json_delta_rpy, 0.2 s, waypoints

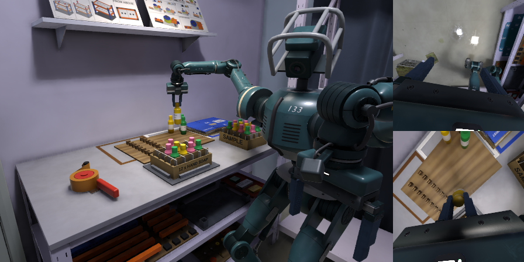R 263 -616 261, -10 -30 -95, -96 27 2, 24. L 426 406 239, 0 0 -100, 0 -100 0, 110. Base. Camera 774 610 512, -44 -85 -29, -89 46 0

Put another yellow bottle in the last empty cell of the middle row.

{"right": {"position": {"x": 26.5, "y": 98.9, "z": 18.5}, "rotation": {"roll": -0.2, "pitch": -0.6, "yaw": -0.1}, "grip": 0.19}, "left": {"position": {"x": 0.0, "y": 0.2, "z": 0.2}, "rotation": {"roll": -0.1, "pitch": 0.0, "yaw": 0.0}}, "base": {"forward": 0.1, "left": 0.0, "turn_left": 0.1}}
